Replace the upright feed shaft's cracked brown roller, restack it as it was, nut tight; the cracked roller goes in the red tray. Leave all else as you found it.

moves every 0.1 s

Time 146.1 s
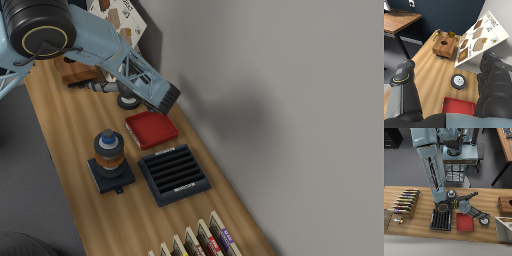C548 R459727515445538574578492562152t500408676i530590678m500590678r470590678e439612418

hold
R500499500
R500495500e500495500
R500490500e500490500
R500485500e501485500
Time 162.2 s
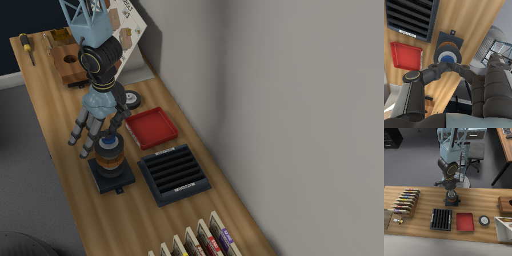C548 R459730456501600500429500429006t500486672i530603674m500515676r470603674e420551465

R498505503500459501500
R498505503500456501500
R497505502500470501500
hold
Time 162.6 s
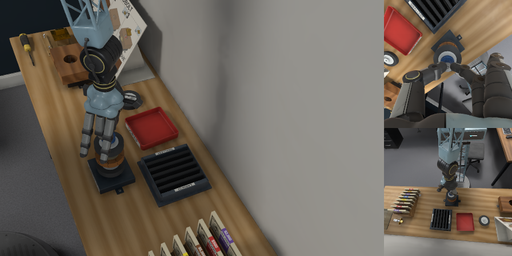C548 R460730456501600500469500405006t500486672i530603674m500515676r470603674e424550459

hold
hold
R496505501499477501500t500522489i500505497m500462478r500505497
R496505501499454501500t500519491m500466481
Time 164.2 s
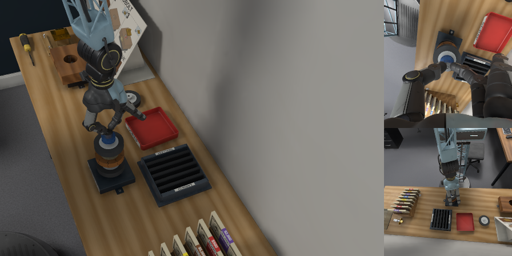C548 R457730458499600501568500573006t500485673i530607671m500514676r470607671e434548437

R504505494499443499500
R505505495499443499500
R506505496500444499500
R507505497500444498500e514507479
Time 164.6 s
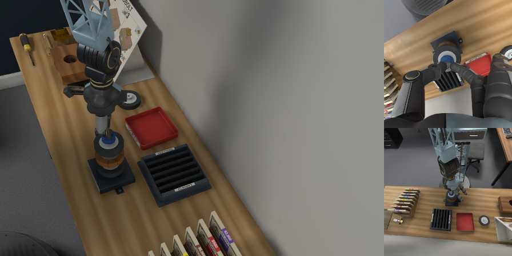C548 R457730457499600500493500600006t500485673i530607671m500515676r470607671e437550429

R507505498500443498500e514508478
R507505500500443499500e514509478
R507505501500445499500e513510477
R507505502501447499500e513511478
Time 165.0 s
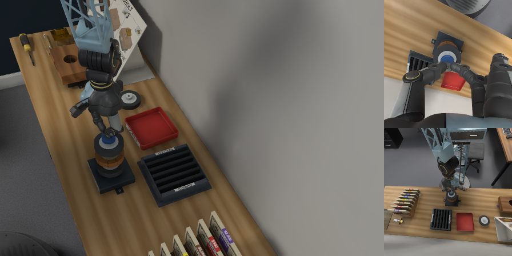C548 R457730455499600499423500564006t500486673i530607671m500515676r470607671e442552417

R506505503501449499500e513512479
R505505505501450499500e513512480
R504505506501451499500e512512481
R503505506501453499500e512513483
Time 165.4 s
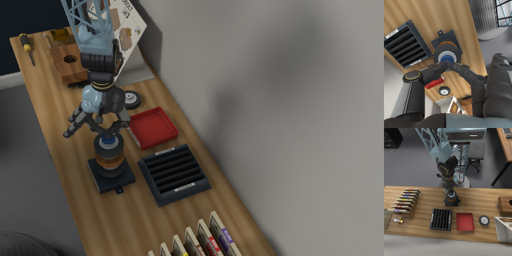C548 R458730455499600499400499498006t500486673i530607671m500515676r470607671e446556407

R502505506501454499500
R501505507502454500500
R500505507502454500500
R499505506501464500500
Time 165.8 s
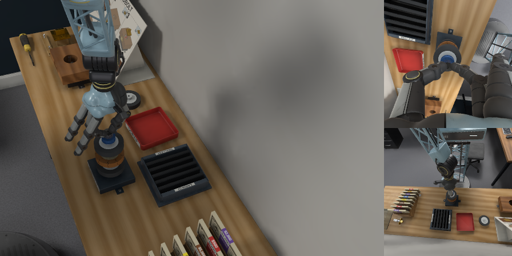C548 R459730455500600499422500438006t500485673i530607671m500515676r470607671e449560399

R498505506501481500500
hold
hold
R497505506501502501500t500510496m500479490
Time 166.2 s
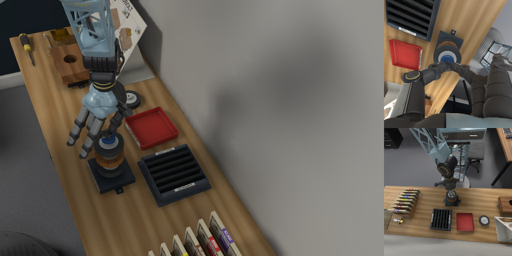C548 R460730455500600499428499431006t500485673i530607671m500515676r470607671e450560398

R497505506501503501500t500504498i500505497m500487494r500505497
Rt500493501i500510493m500501499r500510493
R497505506501501500500t500485503i500516487m500512502r500516487
Rt500483504m500514503r500515488
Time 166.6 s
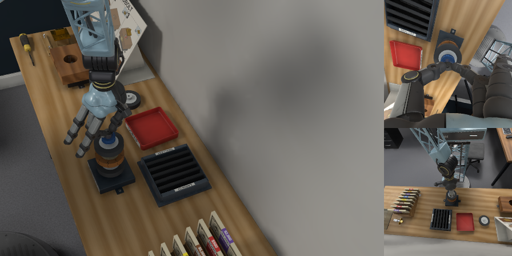C548 R459730456500600499426500433015t500482673i530616665m500520676r470616665e450560398

Rt500481505m500515504
Rt500485503i500507494r500508493
Rt500496501i500506494m500502500r500503497
R500499499t500501499i500504497m500498499
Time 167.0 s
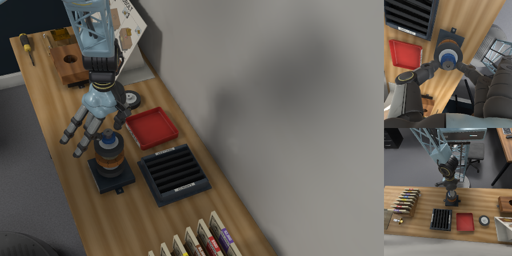C548 R459731457500600500426500433042t500466677i530621660m500531679r470625657e450561399

Rt500504499i500505496
R500500500
R500500500500503500500i500502498m500499500
R500501500500518500500i500502498
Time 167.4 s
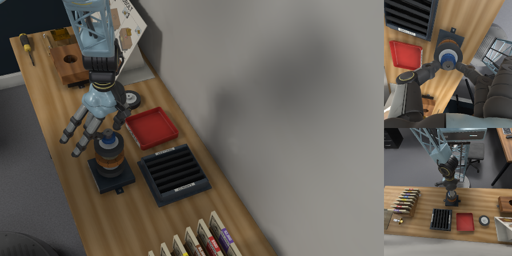C548 R459731456500600500425500434036t500469676i530623658m500529678r470624657e450561399

R500501500500534500500e496495510
R499500501501543500500
R499499500500545501500
R500499500500546501500
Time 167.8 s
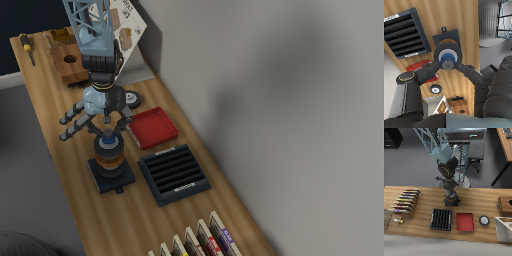C548 R459731456500600500400500494036t500469676i530623659m500528678r470625657e448558405

R501500500500547501500
R500501500500547500500
R499501500500548500500
R500500501500549500500
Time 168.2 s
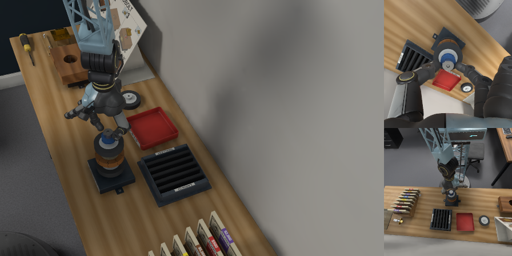C548 R459731456500600500420500560036t500469676i530623659m500528678r470625657e444554416

R500500500500551501500e491493521
R500500500500553501500
R500500500500554500500
R500500501500554500500
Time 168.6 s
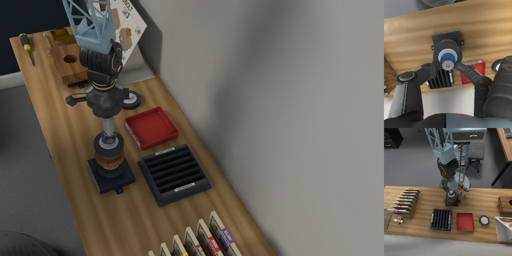C548 R459731456500600500486500599035t500469676i530623659m500528678r470625657e439551426

R500500500500554501500
R501500499500555501500
R501500499500555500500
R500500501500554500500
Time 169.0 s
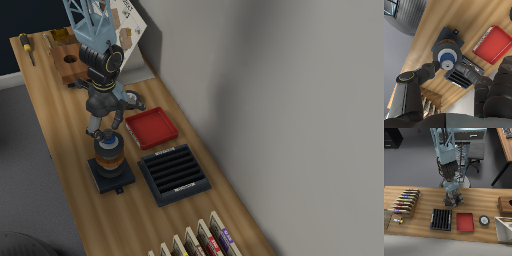C548 R459731456500600500562500578035t500469676i530623659m500528678r470625657e436550435

R499500500500554500500
R500500499500554500500
R500500499500554500500
R500500500500554501500
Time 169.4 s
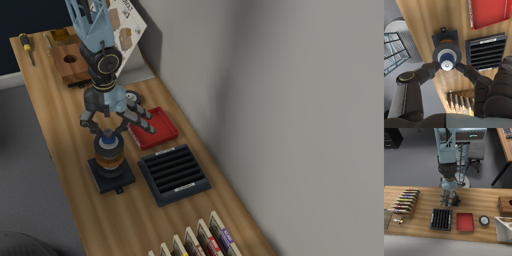C548 R459731456500600500600500509035t500469676i530623659m500528678r470625657e432549442

R500500500501554501500
R500500499501554500500
R500500499500555500500e494500513
R500500500500555500500
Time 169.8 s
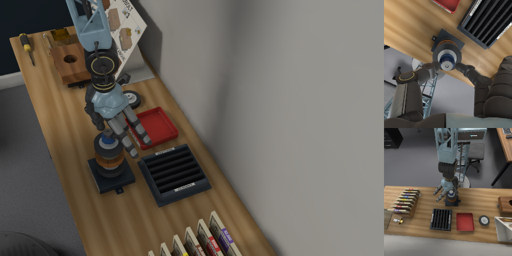C548 R459731456500600500575500434035t500469676i530623659m500528678r470625657e430549447

R500501500500554500500
R500501500500554500500
R499500500500554500500
R500500500500554500500
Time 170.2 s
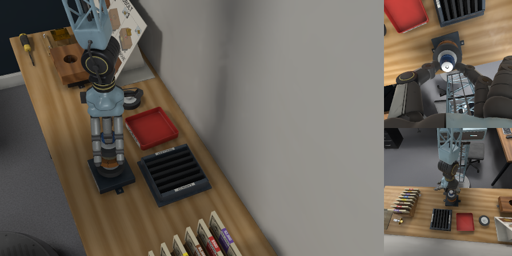C548 R459731457500600500504500400035t500469676i530623659m500528678r470625657e427550454

R500500499500554500500
R500500499500554500500
R499500500500555500500e489504520
R499500500500554500500
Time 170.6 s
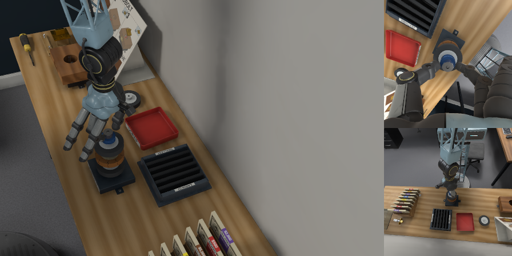C548 R459731456500600500430500428035t500469676i530623659m500528678r470625657e423551463

R500500499500540500500
R500500500500519500500
hold
hold
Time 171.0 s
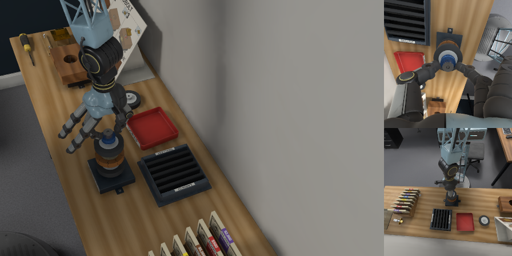C548 R459731456500600500414500449035t500469676i530623659m500528678r470625657e420552467

R500501499500497500500t500502500i500502498m500498500
R500502500500495500500t500505500m500495500
hold
Rt500505500m500495500
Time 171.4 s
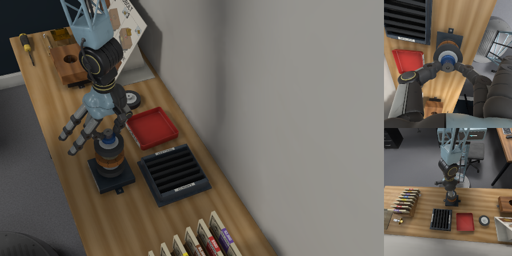C548 R459732456500600500416500446028t500473676i530622659m500524678r470625657e421553467

Rt500505500m500495500
Rt500505500m500495500
R500500499t500502499m500495498
R500500499500496500500t500509497i500499500m500485494r500495504
R500500500500477500500t500516494i500496503m500475489r500493506
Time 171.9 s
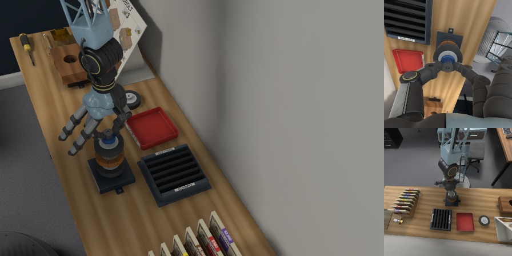C548 R459732456500600500416500445024t500475676i530622659m500522678r470624657e421552466

R500500500500457500500t500519493i500493506m500472488r500493506
R500499500500447500500t500519492i500494505r500492506
R499499500500445500500i500495504r500492506
R499499500500445500500i500495503r500492506
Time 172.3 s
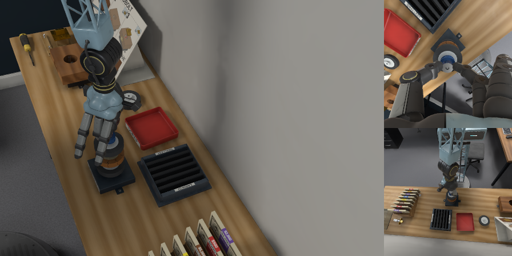C548 R459732456500600500463500407020t500476676i530613667m500520677r470616664e426551458

R499499499500445500500r500492505
R499499499500445500500i500498501r500492505
R498499499500445500500i500495503r500492505
R498499498499445500500i500493504r500492505
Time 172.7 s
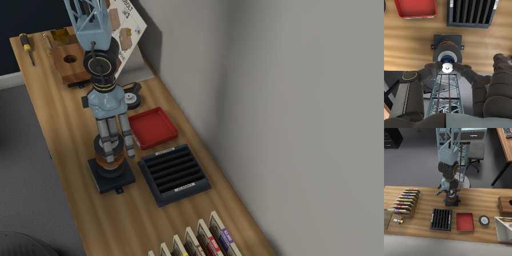C548 R459732457500600500551500414020t500476675i530608670m500520677r470605671e429550451

R499499498499445500500r500492504
R499499498500445500500
R499499497500444500500i500496502
R499499496500444500500t500519493r500497501
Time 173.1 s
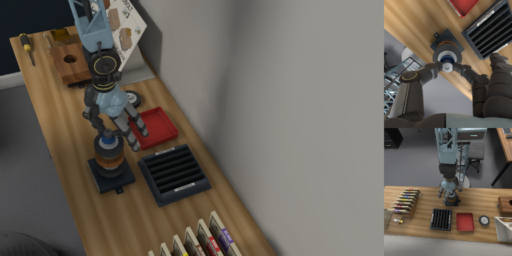C548 R459732457500600500598500478021t500476675i530601674m500520677r470597675e432550445

R500499496499445500500
R500499496499445500500i500497501
R501499496500445500500
R501499496500445500500
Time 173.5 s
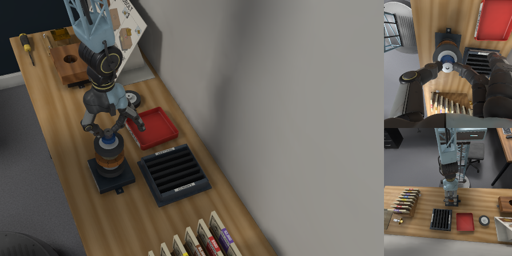C548 R458732457500600500583500556021t500476675i530597675m500520677r470595676e435550439

R502499496500445499500i500497501
R502499497500445499500
R503499497499446499500
R504499497499445499500
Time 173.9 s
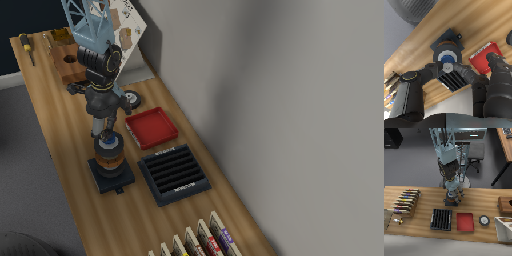C548 R458732457500600500527500596021t500476675i530595676m500520678r470595676e437550432

R503499498500445499500e512504471
R504499499500445500500
R504499499500445500500
R503499500500447499500
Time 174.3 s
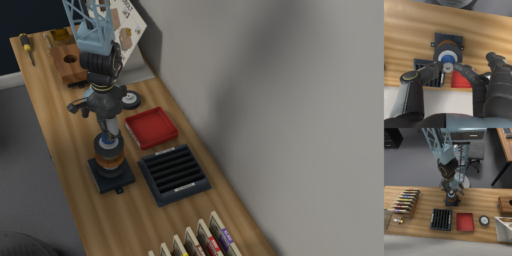C548 R458732456499600500449500586020t500477675i530595676m500521678r470595676e443553420

R503499500500449499500
R503499501500451499500
R502499501500452499500
R501499501500452499500
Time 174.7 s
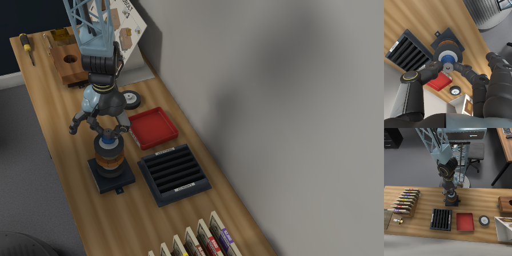C548 R459732456500600500402500521020t500477675i530595676m500521678r470595676e447556409

R501499502500453499500
R501499501500454499500
R500499501500455500500
R499499501500456500500
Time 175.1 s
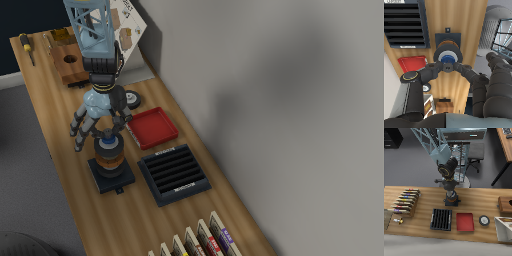C548 R459732456500600499411500454020t500477675i530595676m500521678r470595676e450560401

R499499501500467500500
R499499501501484499500
hold
R498499500500501500500
